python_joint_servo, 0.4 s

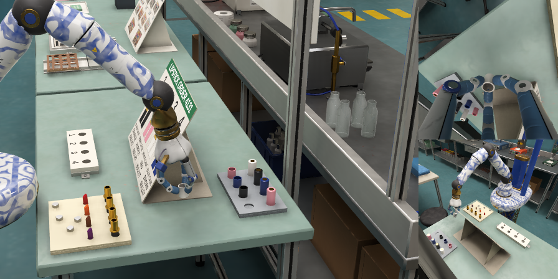R joints 17 35 4 98 2 34 -138, 585 -115 99, 22 0 -98, -52 85 -11, 19, tips 0 -17 146, 15 9 146, -16 9 146. Torso joints 588. Base. Camera 315 -1475 883, 22 88 -43, 97 -24 0
arm.servo_j([0.289, 0.619, 0.063, 1.715, 0.036, 0.596, -2.400])
arm.gripper.move(0.019)
arm.move_thumb(0.000, -0.017, 0.146)
arm.move_index(0.015, 0.009, 0.146)
arm.move_middle(-0.016, 0.009, 0.146)
torso.move(0.588)
base.move(0.000, 0.000, 0.000)

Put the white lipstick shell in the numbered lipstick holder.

arm.servo_j([0.238, 0.401, 0.073, 2.094, 0.021, 0.462, -2.322])
arm.gripper.move(0.004)
arm.move_thumb(0.000, -0.008, 0.142)
arm.move_index(0.002, 0.003, 0.139)
arm.move_middle(-0.004, 0.003, 0.140)
